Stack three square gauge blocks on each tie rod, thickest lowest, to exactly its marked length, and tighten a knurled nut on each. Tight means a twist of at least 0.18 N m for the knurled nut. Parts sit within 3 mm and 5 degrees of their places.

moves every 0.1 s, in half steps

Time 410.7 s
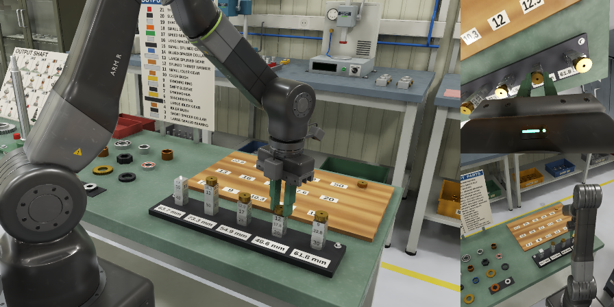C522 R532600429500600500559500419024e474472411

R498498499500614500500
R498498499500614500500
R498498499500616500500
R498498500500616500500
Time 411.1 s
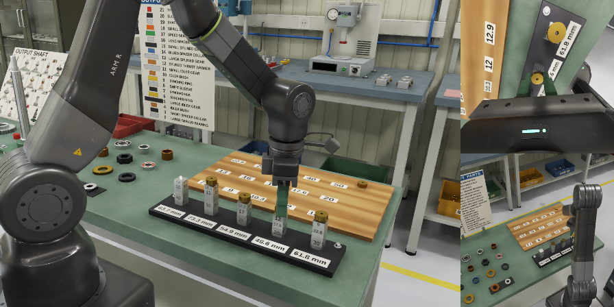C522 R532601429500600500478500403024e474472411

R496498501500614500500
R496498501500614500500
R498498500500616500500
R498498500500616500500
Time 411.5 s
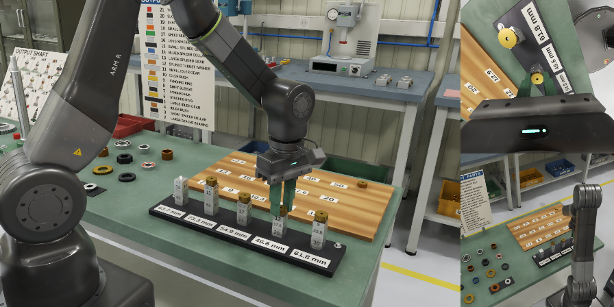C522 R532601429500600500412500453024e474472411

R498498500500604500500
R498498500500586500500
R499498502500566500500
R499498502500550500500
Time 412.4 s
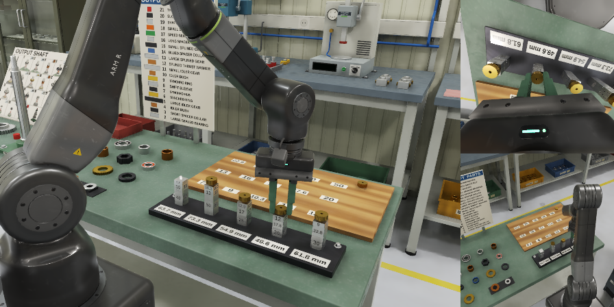C522 R532601429500600500402500519024e474472411

hold
hold
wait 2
R498498500
hold
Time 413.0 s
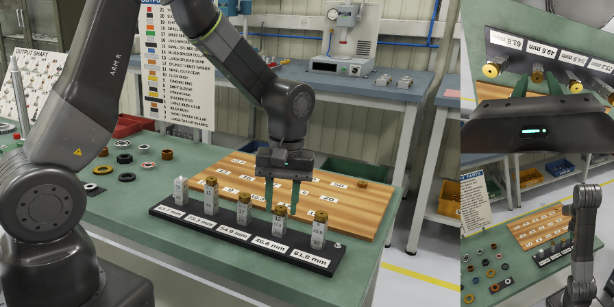C522 R532600429500600500402500519039e474472411

hold
R498478499
R498458499
R498446499
R498450500
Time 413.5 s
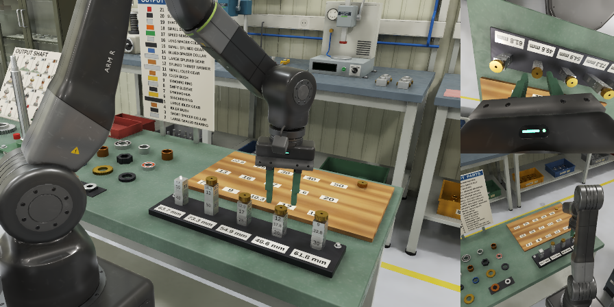C522 R532593429500600500402500519039e469469408

R500462500
R500478500
R498492499
hold
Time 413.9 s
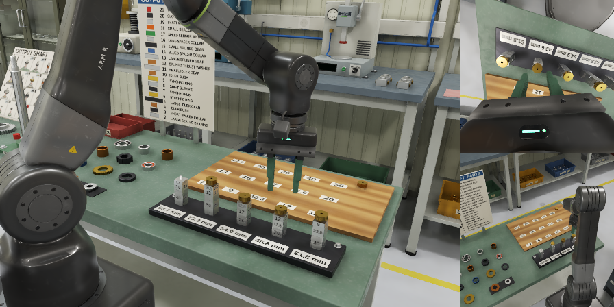C522 R532588429500600500402500519039e466468406

hold
hold
B500495500
B500483500
B500469500
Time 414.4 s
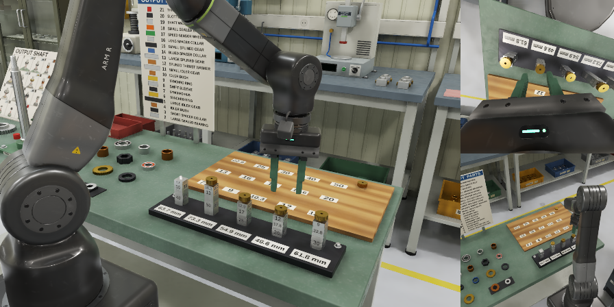C522 R535588427500600500402500519039e469468405

B500460500
B500461500
R500498500 B500472500
hold
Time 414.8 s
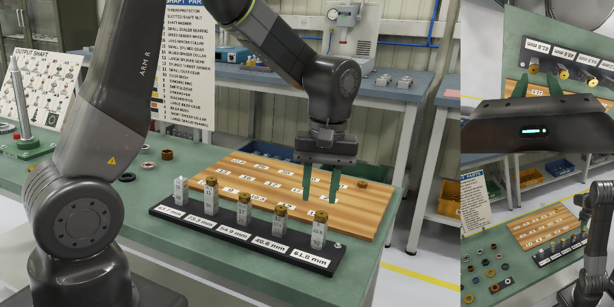C522 R549588419500600500402500519039e482468397

hold
hold
hold
hold
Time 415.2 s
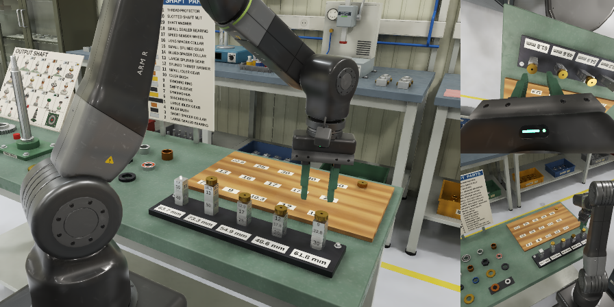C522 R547588420500600500402500519039e482468397

hold
hold
R504486509500482500500
R514476523500462500500
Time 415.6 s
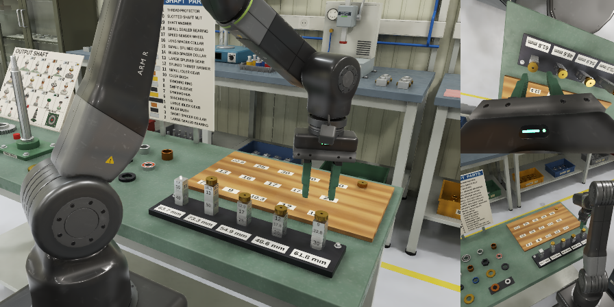C522 R548586421500600500401500510039e482468397

R530486546500440500500
R546502567500426500500
R555514579500420500500
R556518581500420500500
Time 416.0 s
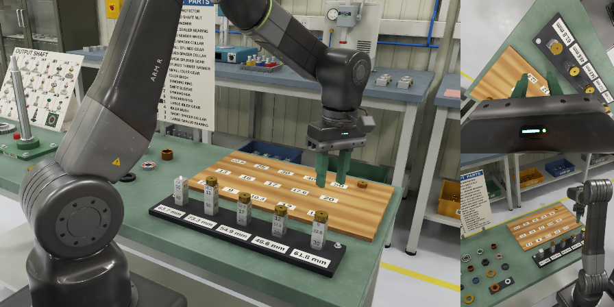C522 R559587436500600499409499458039e489472405

R553520579502418500500
R553518577502414500500
R553518577502412500500
R553520577502412500500
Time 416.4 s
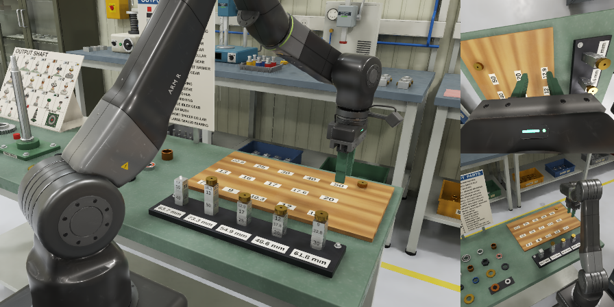C522 R570591453499600500453500412039e499482416

R553520577500412500500
R553518577500412498500
R551518578502412500500
R553518577502414500500
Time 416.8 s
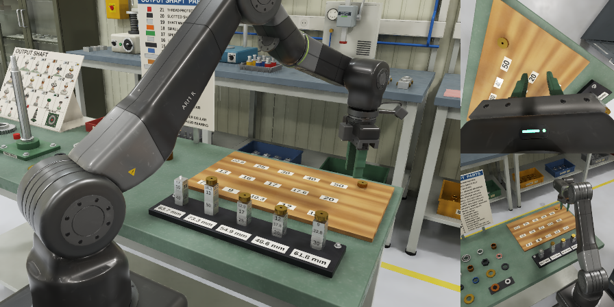C522 R582596469499600500516500401039e508495427

R555520579502420500500
R553524579502424500500
R547526573500422500500
R540526558501424498500
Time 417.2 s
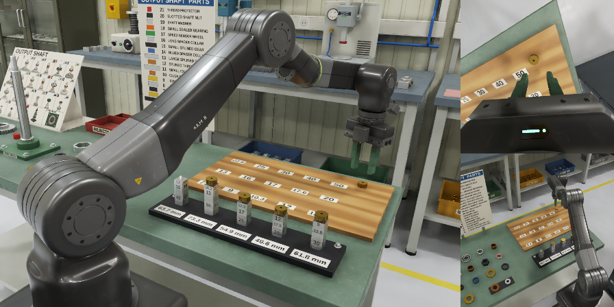C522 R593601486499600499568500426039e517514438

R523526535501448498500
R509522512501476498500
R500512502
R498502500500498500500
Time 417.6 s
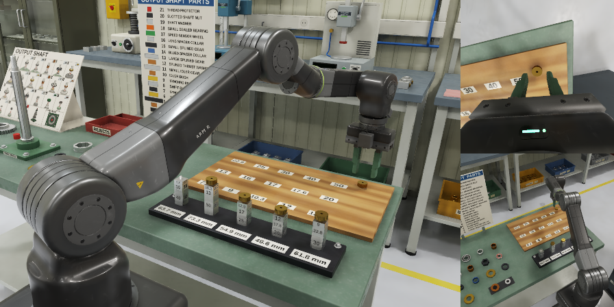C522 R596605489500600500580500439039e519522441

hold
hold
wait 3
R498496499
hold
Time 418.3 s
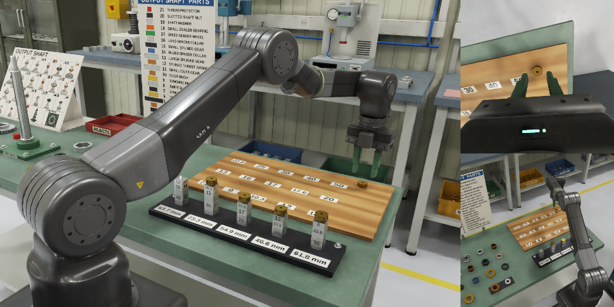C522 R596605489500600500580500440039e520523441

hold
hold
R498520499
R498540499
R498542499
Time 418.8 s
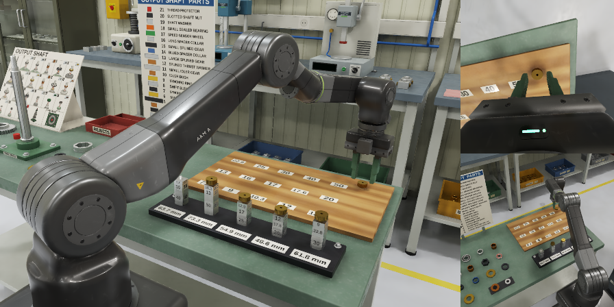C522 R596611489500600500580500440039e520524442

R498528499
R496514499
hold
R498498500
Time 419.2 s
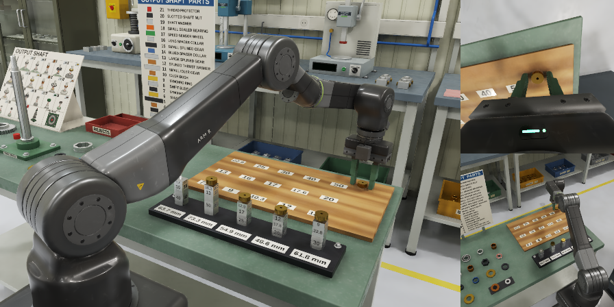C522 R595614489500600500580500440039e521526442

R498498500500500500462
R498498499
hold
hold
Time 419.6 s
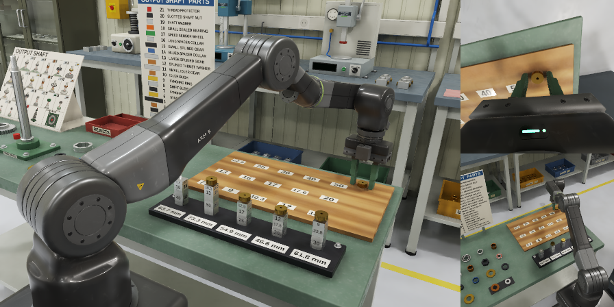C522 R595614489500600500580500440029e521526442

hold
hold
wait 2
R484480496500482500500
R465462492502460500500
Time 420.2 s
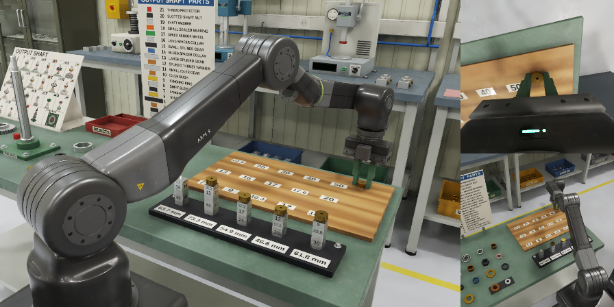C522 R594613489499600500583500444025e520524442

R434458486502442500500
R408468478500432500500
R393474476498424500500
R390476474498418500500
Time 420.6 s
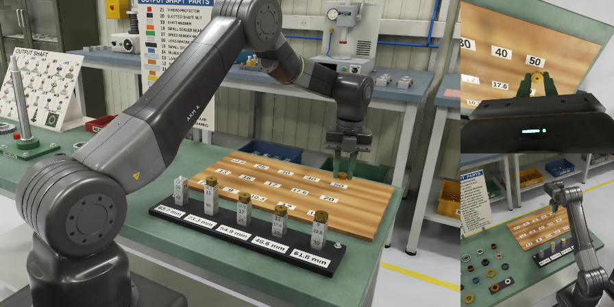C522 R577606485500600500599500489025e509505438

R388480475500414500500
R388480475500412500500
R390478474500410500500
R390480474498410500500
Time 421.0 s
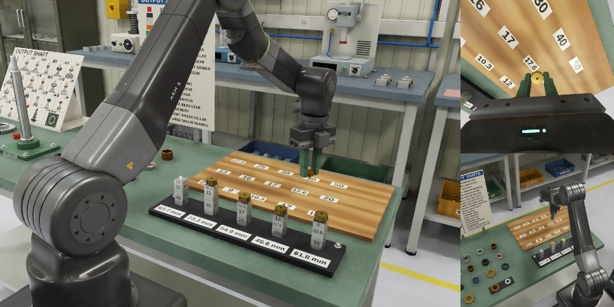C522 R554602479501600500586499552025e494489432

R390480474498410500500
R390480474500410502500
R392480474500410502500
R392480474500410500500
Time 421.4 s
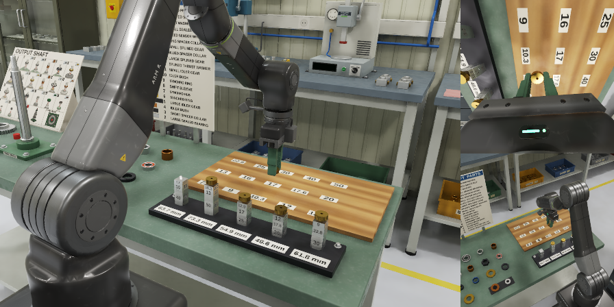C522 R533598474500600500543500590025e480478426

R390480474500410500500
R390480474499410502500
R390480474499412502500
R390480474500412502500
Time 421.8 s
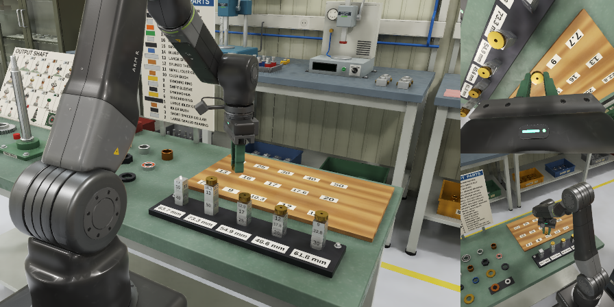C522 R507594469500600500469500595025e466470417

R390480474500418500500
R392482474500424500500
R399486476500426502500
R412492479500428502500
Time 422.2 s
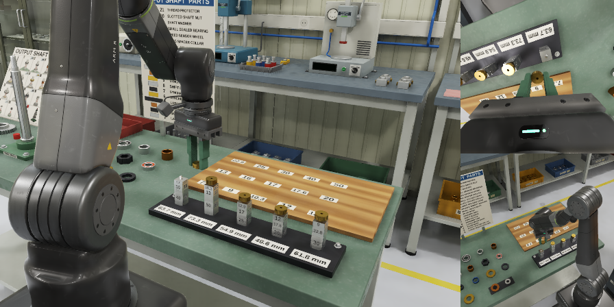C522 R484591463501600500422501562025e455465407

R443504486499446502500
R474514494499468502500
R494512500500486502500
hold
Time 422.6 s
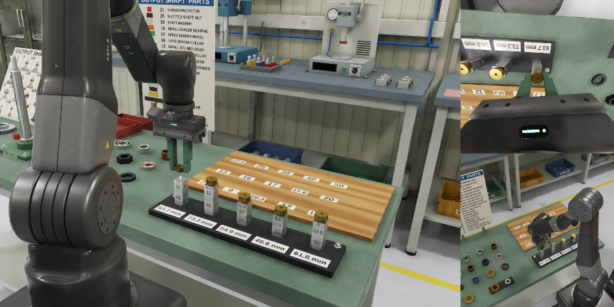C522 R476592462500600500407500538025e452464406

hold
hold
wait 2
R502500500
R502502500
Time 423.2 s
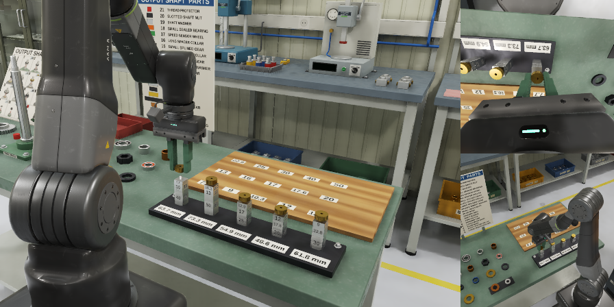C522 R477592461500600500407500538025e452464406

hold
hold
hold
R500504498
R502508500
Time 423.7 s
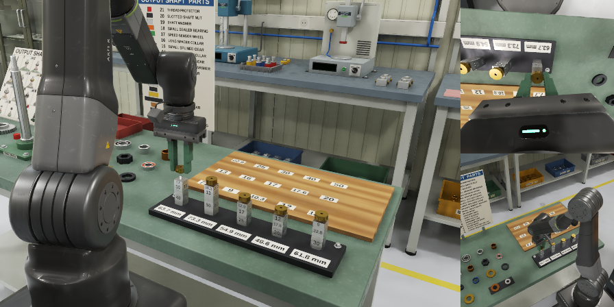C522 R477593461500600500407500538025e452464406

R502512500
R500514500
R500512498
R500506500
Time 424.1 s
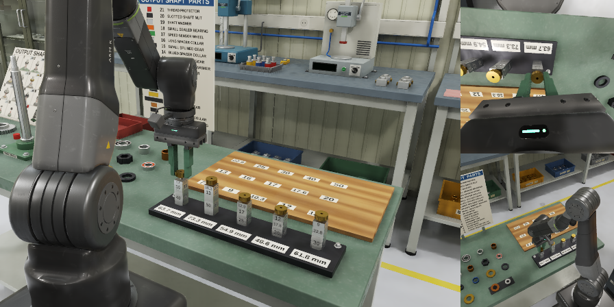C522 R477596461500600500407500538025e453465409

R500502500
hold
hold
R500502500500550500500
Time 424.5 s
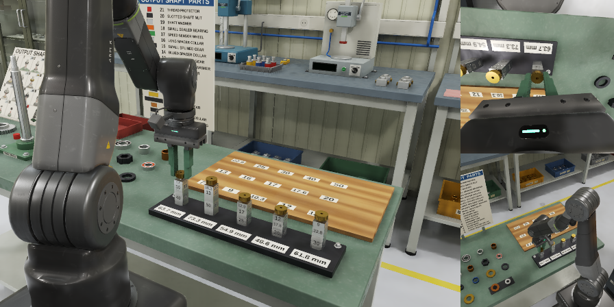C522 R477596461500600500409500541025e453465409

R502502500500600500500
R502502500500620500500
R501502498500622498500
R500502498500622498500
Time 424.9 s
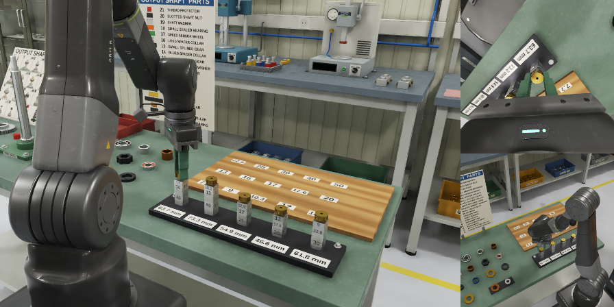C522 R477596461500600500473500596025e453465409

R500502498500622500500
R500502498500622500500
R500502498500622500500
R500502498500622500500
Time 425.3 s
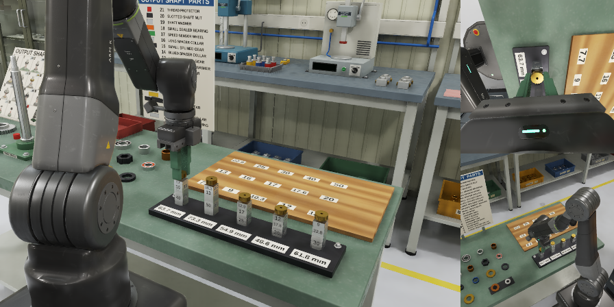C522 R477596461500600500558500582025e452465409

R500502498500622500500
R498502499500622500500
R498500500500622500500
R498500500500622500500
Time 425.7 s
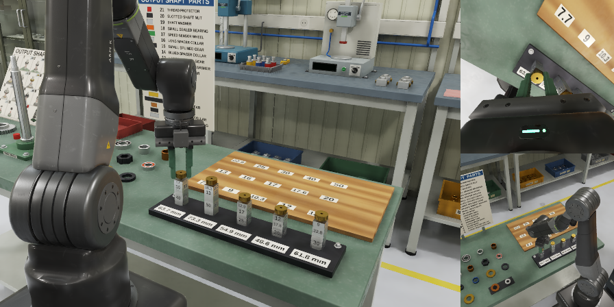C522 R477596461500600500600500506025e452465409

R498500500500622500500
R498500500500622500500
R498500500500620500500
R498500500500620500500
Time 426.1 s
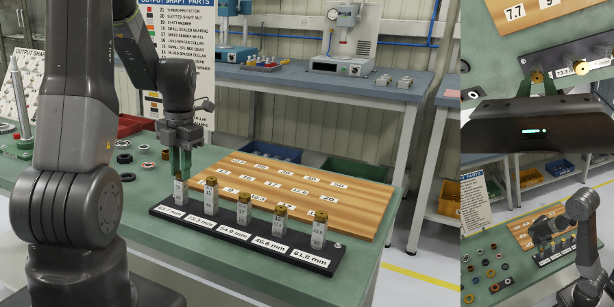C522 R477596461500600500568500426025e452465409

R500500500500620500500
R500500502500620500500
R500500502500622500500
R500500502500622500500
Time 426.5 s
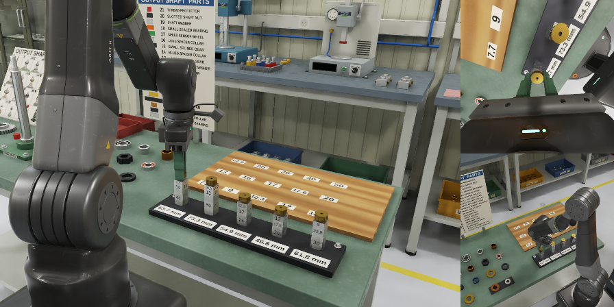C522 R477596461500600500485500401025e452465409

R500500502500620500500
R500500502500620500500
R500500502500620500500
R500500500500620500500
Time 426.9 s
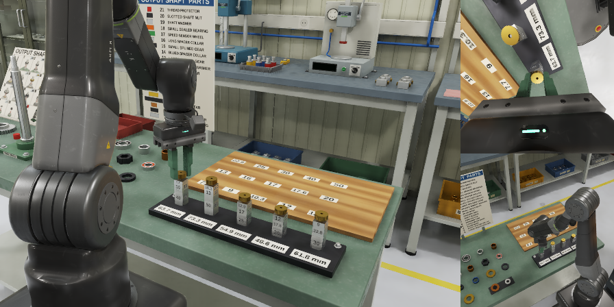C522 R477596461500600500420500440025e452465409

R502500500500612500500
R502500500500572500500
hold
R500500500500504500500
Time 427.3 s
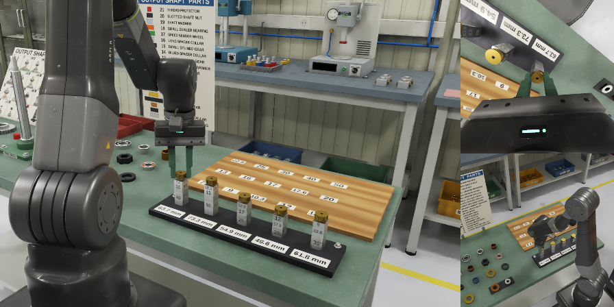C522 R477596461500600500400500490025e453465409

hold
hold
R500500500500500500514
R500500500500500500507
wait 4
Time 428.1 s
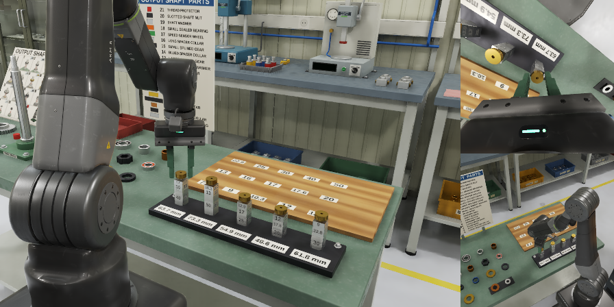C522 R477596462500600500400500490032e453465410

R500500498500492500500
R500500498500452500500
R500500498500410500500
R501500498500390500500
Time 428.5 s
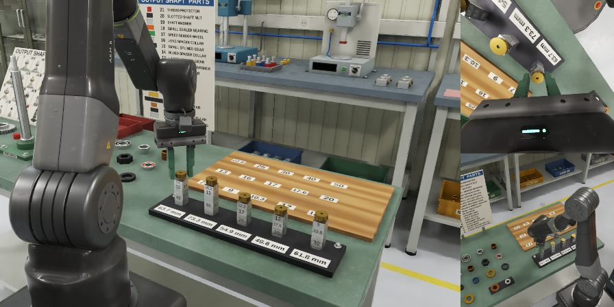C522 R477597462500600500409500457032e453465410

R501498498500386500500
R500498498500386500500
R500498500500384500500
R500500500500384500500
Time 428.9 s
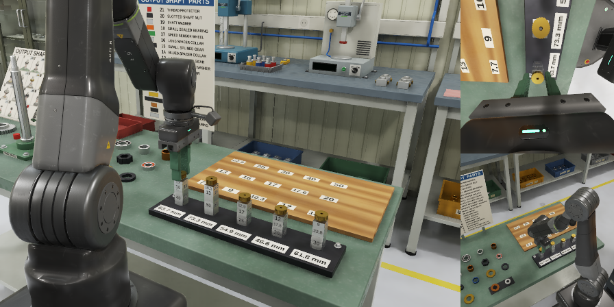C522 R477596462500600500472500404032e452465409

R500500498500386502500
R500500498500386502500
R500498498500384500500
R500498500500384500500
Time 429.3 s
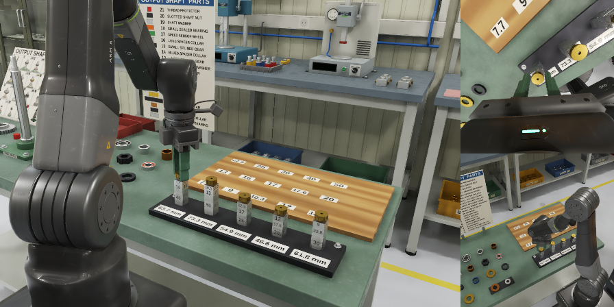C522 R477596461500600500554500416032e452465409

R500498498500384500500
R501500498500386500500
R500500498500386500500
R500500500500384500500
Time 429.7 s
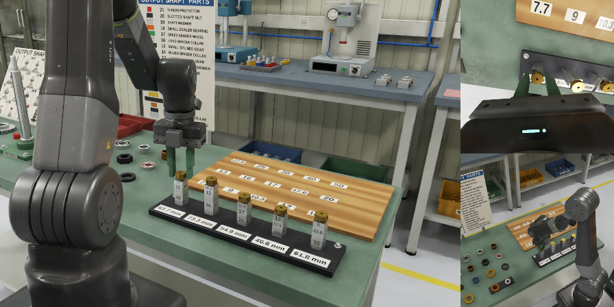C522 R477596461500600500599500485032e452465409

R500498500500384500500
R500498498500386500500
R500498498500386500500
R500500498500384500500
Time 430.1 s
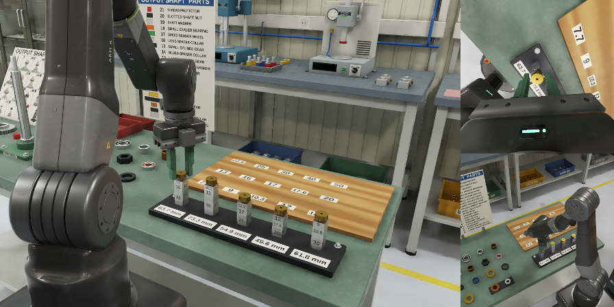C522 R477596461500600500576500564032e452465409

R500500498500384500500
R501500498500386500500
R502498500500386500500
R500498500500384500500
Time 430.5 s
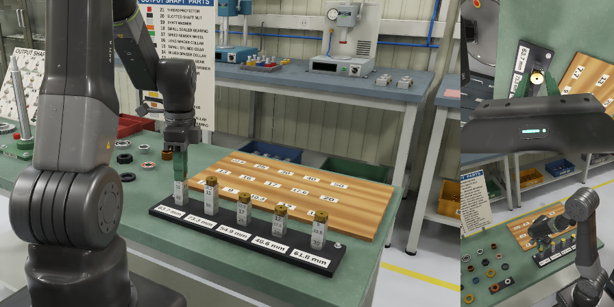C522 R477596461500600500502500600032e452465409

R500500498500392500468
R500500498500432502500
hold
R500498500500496500500
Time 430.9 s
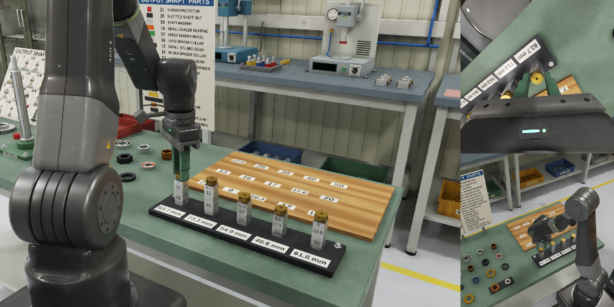C522 R477596461500600500452500588031e453465409

hold
hold
R500498500502508500500
R500498500502548500500
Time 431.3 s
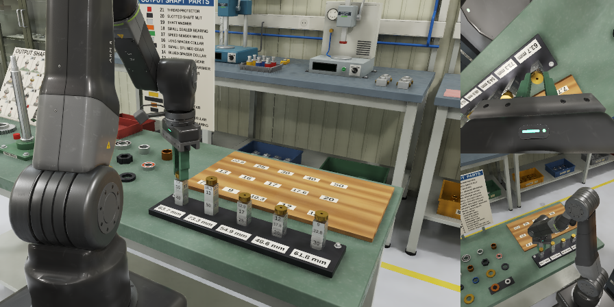C522 R477596461500600500453500589025e453465409

R500498500500592500500
R500498500500612500500
R500498500500614500500
R500498500500616500500
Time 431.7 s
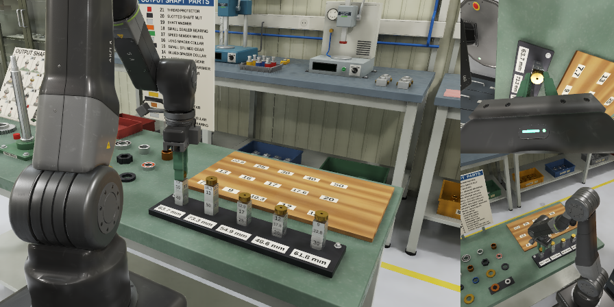C522 R477596461500600500526500597025e453465409

R500498500500616500500
R500498500500616500500
R500498500500616500500
R500498500500616500500
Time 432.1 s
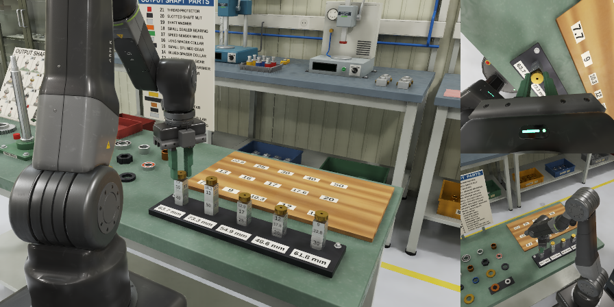C522 R477596461500600500590500544025e452465409

R500498500500616500500
R500498500500616500500
R500500500500614500500
R500500500500614500500
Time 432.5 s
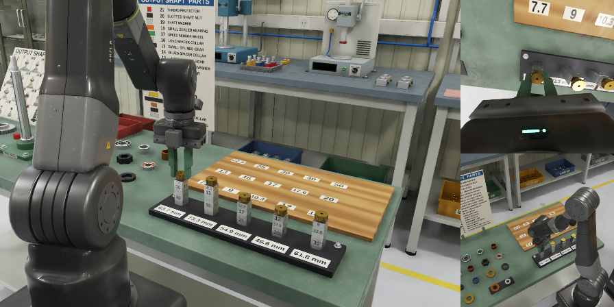C522 R477596461500600500592500461024e453465409

R500500500500616500500
R500500500500616500500
R500500500500616500500
R500500500500616500500
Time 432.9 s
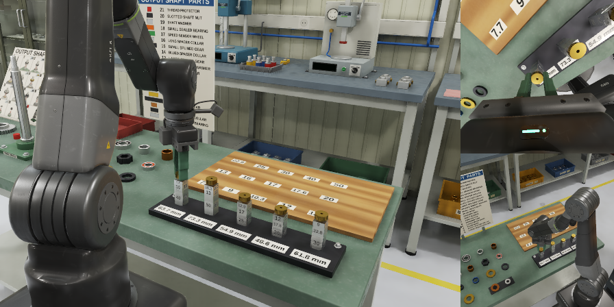C522 R477596461500600500531500405024e453465409

R500500500500616500500
R500500500500616500500
R500500500500616500500
R500500500500614500500
